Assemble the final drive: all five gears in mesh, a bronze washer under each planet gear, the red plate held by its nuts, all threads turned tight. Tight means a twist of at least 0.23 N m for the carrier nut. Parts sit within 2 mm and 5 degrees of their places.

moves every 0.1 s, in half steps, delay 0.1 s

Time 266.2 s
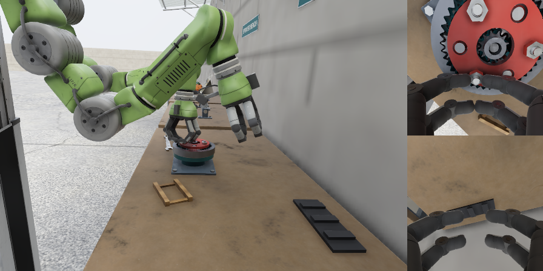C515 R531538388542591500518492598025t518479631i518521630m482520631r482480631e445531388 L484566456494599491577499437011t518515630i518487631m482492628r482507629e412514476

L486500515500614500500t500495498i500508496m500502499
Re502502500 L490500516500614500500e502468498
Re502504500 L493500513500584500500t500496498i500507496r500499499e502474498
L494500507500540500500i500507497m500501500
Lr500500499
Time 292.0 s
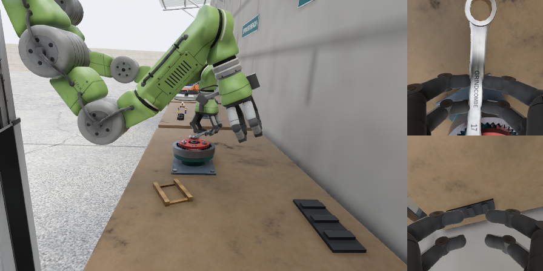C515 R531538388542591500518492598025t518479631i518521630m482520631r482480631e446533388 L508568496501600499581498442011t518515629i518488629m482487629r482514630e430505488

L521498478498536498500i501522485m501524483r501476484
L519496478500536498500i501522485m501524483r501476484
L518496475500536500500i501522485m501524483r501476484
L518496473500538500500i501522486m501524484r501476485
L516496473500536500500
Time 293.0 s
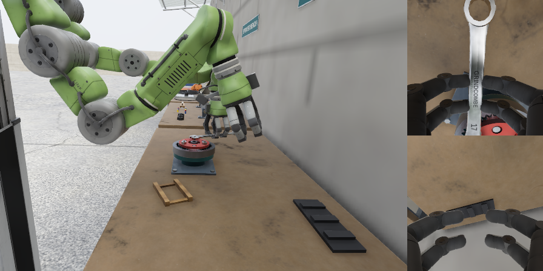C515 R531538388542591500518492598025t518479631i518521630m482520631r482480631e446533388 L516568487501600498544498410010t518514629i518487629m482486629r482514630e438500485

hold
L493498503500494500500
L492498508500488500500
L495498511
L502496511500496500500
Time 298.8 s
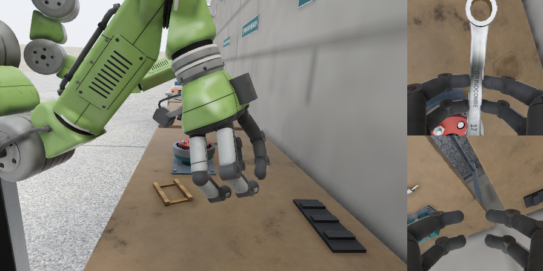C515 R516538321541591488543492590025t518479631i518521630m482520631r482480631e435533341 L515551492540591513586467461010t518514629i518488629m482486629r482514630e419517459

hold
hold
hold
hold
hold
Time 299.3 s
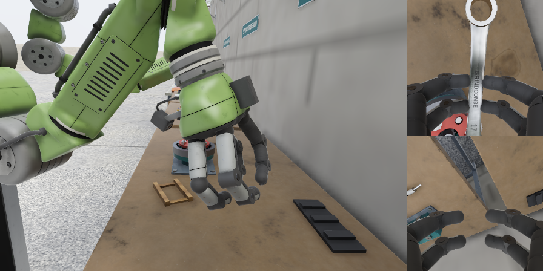C515 R516538319541591489543492590025t518479631i518521630m482520631r482480631e435533340 L515551489540591513586467461010t518514629i518488629m482486629r482514630e419517458

L499502504500500502500
L500512500495500515500
L500526500489500528500
L502538502485502540500
L503542505482502545500
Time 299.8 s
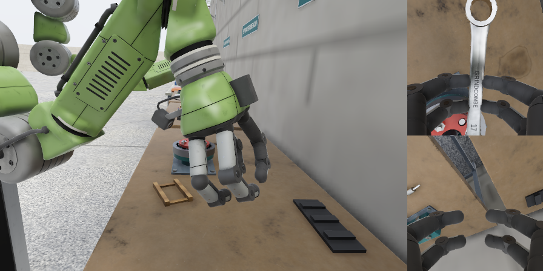C515 R516538319541591489543492590025t518479631i518521630m482520631r482480631e435533341 L515557490523597507591481462010t518514629i518488629m482486629r482514630e429512462

L503534505485500540500
L501524504489500528500
L498510502495500513500
hold
hold
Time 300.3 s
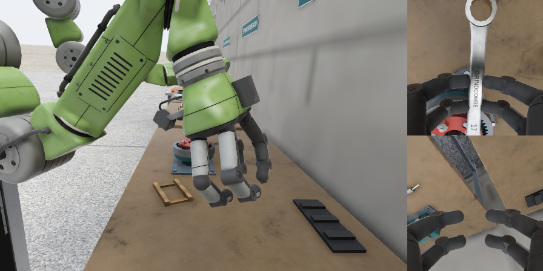C515 R516538319541591489543492590025t518479631i518521630m482520631r482480631e435533341 L515562490501600498593498463010t518514629i518488629m482486629r482514630e441505466

hold
L498512500
L498526500
L498528500
L498522500t501486491i499522486m499524484r499476483
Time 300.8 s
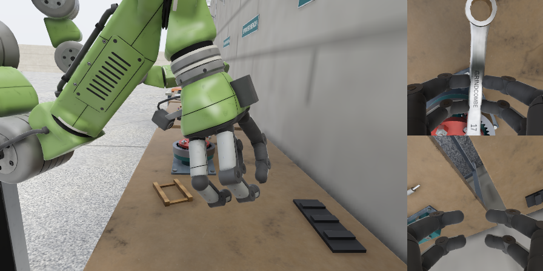C515 R516538319541591489543492590025t518479631i518521630m482520631r482480631e435533341 L515567490502600498593498463010t518514629i518488629m482486629r482514630e440507466

hold
L496502499
hold
hold
hold
L497496495498500500500
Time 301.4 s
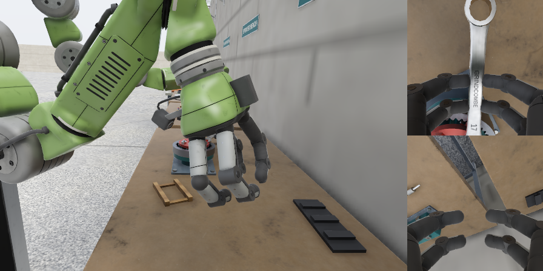C515 R516538319541591489543492590025t518479631i518521630m482520631r482480631e435533341 L515569490502600499593498463010t519514629i518488629m482486629r482514630e440508466

L494496490
L492496490
L494496490
L496494491
L500496492500502500500
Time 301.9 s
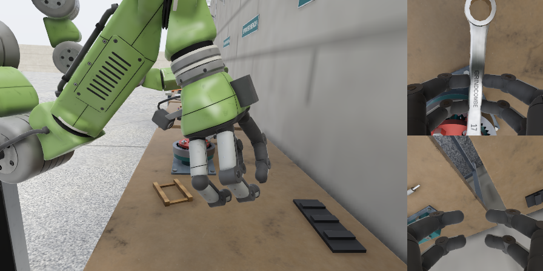C515 R516538319541591489543492590025t518479631i518521630m482520631r482480631e435533341 L514568488502600498593497463010t519514629i518488629m482486629r482514630e439508465

L505498495500504500500
L509498496500506500500
L510498494500506500500
L508496494500506500500
L508498494500508500500
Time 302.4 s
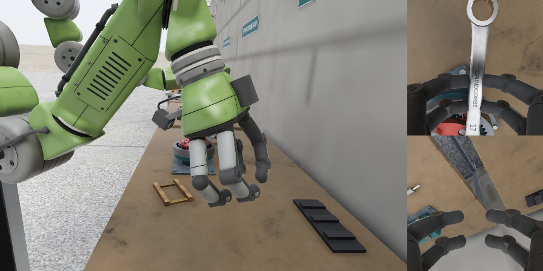C515 R516538319541591489543492590025t518479631i518521630m482520631r482480631e435533341 L516568486502600498591498458010t519514629i518488629m482486630r482513630e441507465

L506498493500508500500
L504496491500508500500
L503496488500508498500
L501498488500508498500
L497498487500506500500
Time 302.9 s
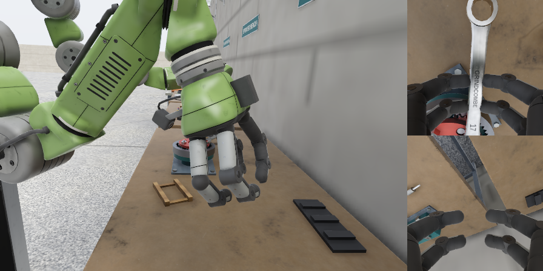C515 R516538319541591489543492590025t518479631i518521630m482520631r482480631e435533341 L518568484502600498586497450010t519514629i518488629m482486630r482513630e442507464

L494498488
L492498488
L492498490
L495496493
hold
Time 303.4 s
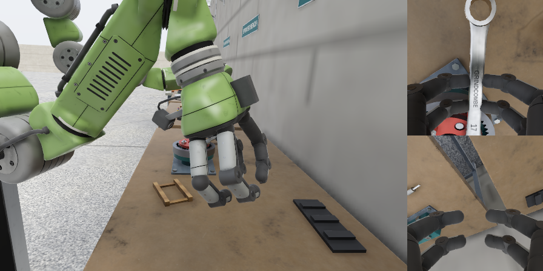C515 R516538319541591489543492590025t518479631i518521630m482520631r482480631e435533341 L517568482502600498586497449010t519514629i518488629m482486630r482514630e441507463

L496498499
L496498499
hold
L501498496500506500500
L508498494500514500500
L513496489498524500500
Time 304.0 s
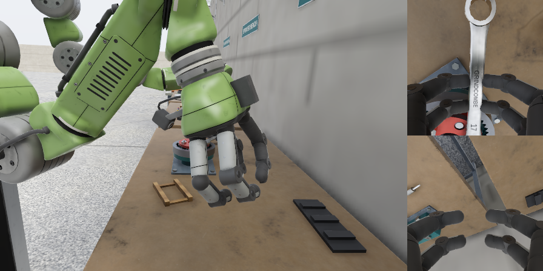C515 R516538319541591489543492590025t518479631i518521630m482520631r482480631e435533341 L517568481501600498585498447010t519514629i518488629m482486629r482514630e442507463

L516496483498530500500
L519498480500534500500
L519498480500534498500
L515496479500532498500
L515496477500532498500
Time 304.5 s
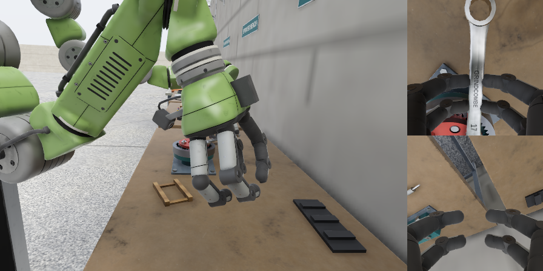C515 R516538319541591489543492590025t518479631i518521630m482520631r482480631e435533341 L523568477501600497565497424010t519514629i518487629m482486629r482514630e446504462

L514496474500534500500
L512496474500534500500m500524483r500476485
L512496472498532500500
L511498470498532500500
L506496473500528498500
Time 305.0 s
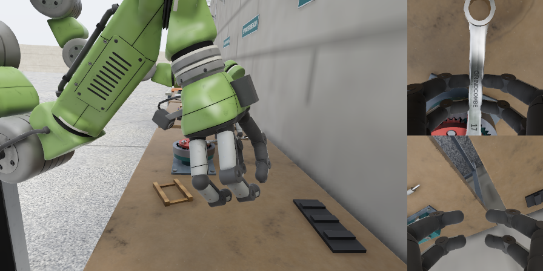C515 R516538319541591489543492590025t518479631i518521630m482520631r482480631e435533341 L526568471500600496542497409010t519514629i518487629m482486629r482514630e450501459

L503496478500522498500
L502496484500514500500
hold
hold
hold
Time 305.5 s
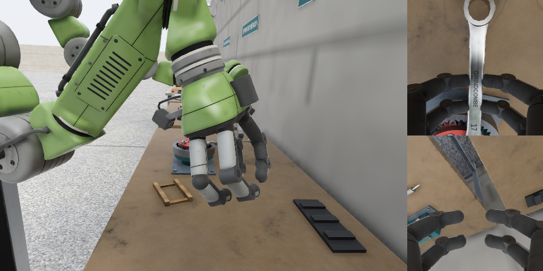C515 R516538319541591489543492590025t518479631i518521630m482520631r482480631e435533341 L527568468500600497529497404010t519514629i518487629m482486629r482514630e451501458

L496496501500494500500
L494496509500488500500
L498498510500490500500
L504498509
L512496511
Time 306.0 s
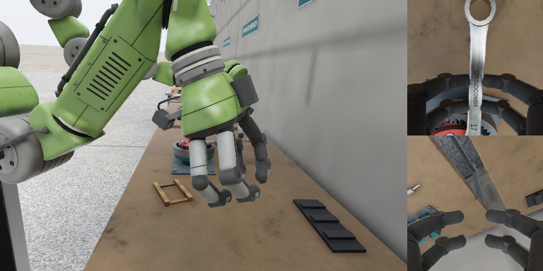C515 R516538319541591489543492590025t518479631i518521630m482520631r482480631e435533341 L528568470500600497534497406010t519514629i518487629m482486629r482514630e452500459

L515494514
L515490514
L512484511
L507472506
L501460506500498498500
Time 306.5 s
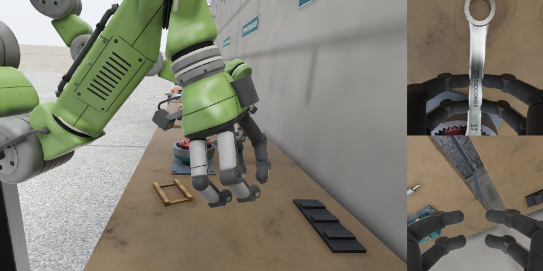C515 R516538319541591489543492590025t518479631i518521630m482520631r482480631e435533341 L532566473499600497535497406010t519514629i518487629m482486629r482514630e456496461

L483466513501490494500
L464476525504480491500
L444478539505470485500
L432472548507462479500
L422472554505458479500
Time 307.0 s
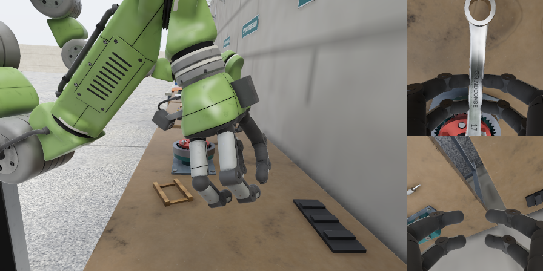C515 R516538319541591489543492590025t518479631i518521630m482520631r482480631e435533341 L522558481512599502553495415010t519514629i518487629m482486629r482514630e440504461

L420476556502456480500
L420486556502454484500
L421496558499454487500
L423506558497454493500e441518499
L423514558495454497500e451514499
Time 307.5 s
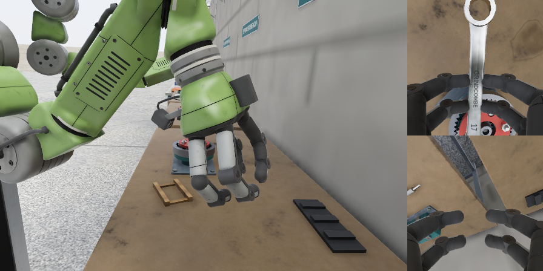C515 R516538319541591489543492590025t518479631i518521630m482520631r482480631e435533341 L504554494524597509579486440010t519514629i518487629m482486629r482514630e418513461

L421522558492454500500e459512501
L421528558491456504500
L423530558490458506500
L426534557488460508500
L428538555487462511500
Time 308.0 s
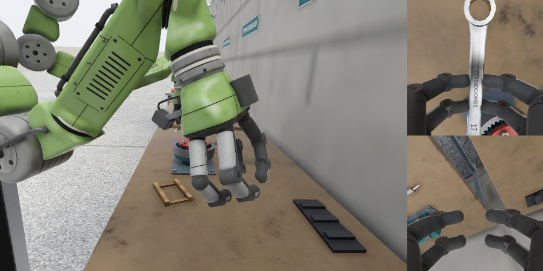C515 R516538319541591489543492590025t518479631i518521630m482520631r482480631e435533341 L484561510519598510596484477010t519514629i518487629m482486629r482514630e409516462

L430540554486464515500
L433542552486466515500
L438546547486466515500
L453548535489472512500
L471550520494478507500
